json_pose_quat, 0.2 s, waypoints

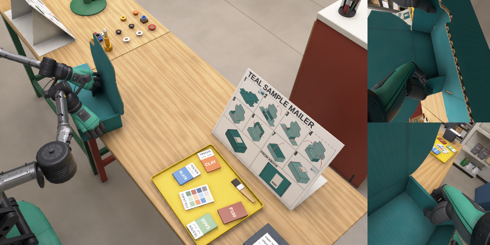R 562 -71 857, 18 16 -97, 18 -97 -13, 12, tips 17 39 122, 21 68 125, 4 63 124, -12 61 122, -27 63 109. L 666 119 874, 60 31 -73, -42 91 5, 0, tips 9 -36 124, 19 -50 125, 5 -48 124, -12 -45 121, -26 -48 109. Base. Camera 274 -984 2048, 38 48 -79, 79 -61 0
{"right": {"position": [0.562, -0.071, 0.857], "rotation": [0.075, -0.989, -0.084, -0.099], "gripper": 0.012, "thumb": [0.017, 0.039, 0.122], "index": [0.021, 0.068, 0.125], "middle": [0.004, 0.063, 0.124], "ring": [-0.012, 0.061, 0.122], "little": [-0.027, 0.063, 0.109]}, "left": {"position": [0.666, 0.119, 0.874], "rotation": [0.350, -0.190, 0.912, 0.099], "gripper": 0.000, "thumb": [0.009, -0.036, 0.124], "index": [0.019, -0.050, 0.125], "middle": [0.005, -0.048, 0.124], "ring": [-0.012, -0.045, 0.121], "little": [-0.026, -0.048, 0.109]}, "base": [0.000, 0.000, 0.000]}

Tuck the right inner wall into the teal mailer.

{"right": {"position": [0.562, -0.071, 0.856], "rotation": [0.078, -0.989, -0.085, -0.094], "gripper": 0.000, "thumb": [0.015, 0.057, 0.114], "index": [0.021, 0.049, 0.120], "middle": [0.005, 0.057, 0.123], "ring": [-0.012, 0.060, 0.122], "little": [-0.027, 0.062, 0.109]}, "left": {"position": [0.664, 0.114, 0.866], "rotation": [0.340, -0.190, 0.916, 0.098], "thumb": [0.019, -0.068, 0.110], "index": [0.019, -0.034, 0.117], "middle": [0.005, -0.044, 0.122], "ring": [-0.012, -0.043, 0.119], "little": [-0.027, -0.049, 0.109]}, "base": [0.000, 0.000, 0.001]}
